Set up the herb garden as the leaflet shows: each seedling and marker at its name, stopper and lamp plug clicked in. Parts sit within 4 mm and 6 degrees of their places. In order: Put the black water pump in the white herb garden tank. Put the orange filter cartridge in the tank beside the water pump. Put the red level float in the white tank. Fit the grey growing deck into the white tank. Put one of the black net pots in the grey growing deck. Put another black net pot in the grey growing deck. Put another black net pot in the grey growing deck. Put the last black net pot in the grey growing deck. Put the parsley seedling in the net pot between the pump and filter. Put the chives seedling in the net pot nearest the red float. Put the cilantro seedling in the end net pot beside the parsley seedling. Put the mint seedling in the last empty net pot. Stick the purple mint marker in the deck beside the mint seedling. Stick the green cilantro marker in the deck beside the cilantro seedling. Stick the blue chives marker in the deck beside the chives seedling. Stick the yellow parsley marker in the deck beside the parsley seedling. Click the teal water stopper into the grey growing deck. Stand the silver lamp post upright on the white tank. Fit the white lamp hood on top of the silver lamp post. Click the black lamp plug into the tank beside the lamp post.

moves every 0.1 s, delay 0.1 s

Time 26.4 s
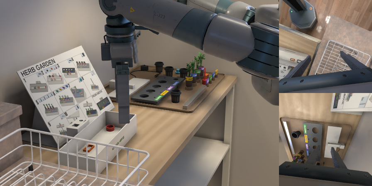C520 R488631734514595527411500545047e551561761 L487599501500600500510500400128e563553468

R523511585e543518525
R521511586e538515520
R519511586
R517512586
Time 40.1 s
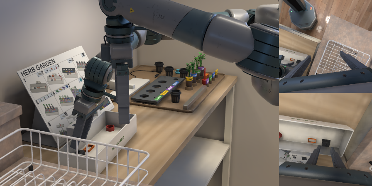C520 R446654576469595511466500406044e507573643 L487599500500600500510500400128e563553468

R517471550496522501500
R521481564495529501500
R524490574495533501500e495482564
R526497578495535501500e498486565
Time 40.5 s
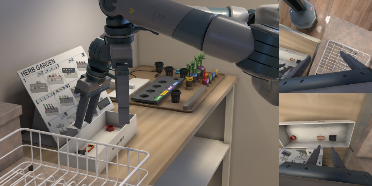C520 R451643589471595514447496415044e505564657 L487599500500600500510500400128e563553468

R527501578495535501500e501490565
R527503578495536501500e504494566
R527503578495536501500e507497566
R527503579495536500500e510498566
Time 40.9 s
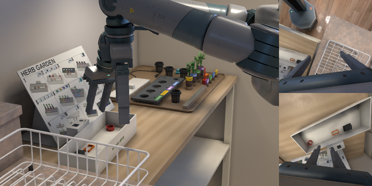C520 R458643611474595518422490438044e505559680 L487599500500600500510500400128e563553468

R527503578494536501500
R527503578494536501500
R527504578495535501500
R527504578495535501500
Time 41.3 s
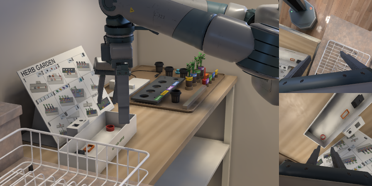C520 R467644639481596521403485480044e509558703 L487599500500600500510500400128e563553467

R527503577495535501500e530504566
R527503577495536501500e534506565
R527502576495536501500e538506563
R527502575495535501500e542509562
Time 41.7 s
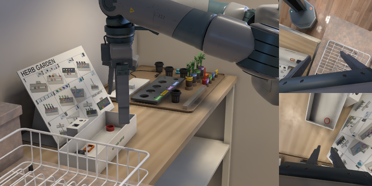C520 R476645665488597521404483521044e519559726 L487599501500600500510500400128e563553467

R527503575495535501500e546510560
R527503575495535501500e549512557
R526503575495535501500e553512554
R526502574495535501500
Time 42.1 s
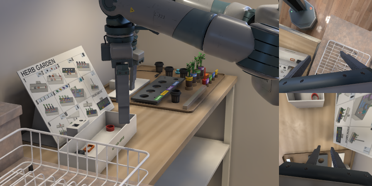C520 R483646686493598518417484554044e534562747 L487599501500600500510500400128e563553468

R526503574495535501500
R526502574495535502500
R526502574495535502500
R526502574495535502500
